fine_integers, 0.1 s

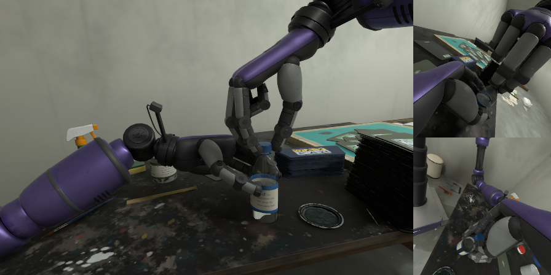R 703 44 198, 0 0 -100, -53 85 0, 21, tips 25 53 218, 42 99 220, 11 102 219, -18 75 98, -39 73 89. L 708 48 101, -16 -91 -37, -98 17 0, 56, tips 27 -40 217, 36 -122 219, 7 -122 219, -22 -118 212, -48 -122 191. Camera 261 -113 338, 79 56 -26, 56 -82 -6
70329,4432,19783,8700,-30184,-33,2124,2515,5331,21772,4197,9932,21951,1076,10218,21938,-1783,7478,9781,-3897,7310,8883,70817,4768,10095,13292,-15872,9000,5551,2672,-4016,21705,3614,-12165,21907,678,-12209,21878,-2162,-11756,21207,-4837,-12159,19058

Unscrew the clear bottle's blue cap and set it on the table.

70312,4419,19828,8675,-30192,1,819,2515,5231,21772,4197,10032,21951,976,10218,21938,-1818,7532,9740,-3897,7310,8983,70824,4756,10104,13298,-15873,8973,4074,2676,-6411,21204,3577,-10852,21629,695,-11545,21688,-2151,-11678,21187,-4835,-12137,19056
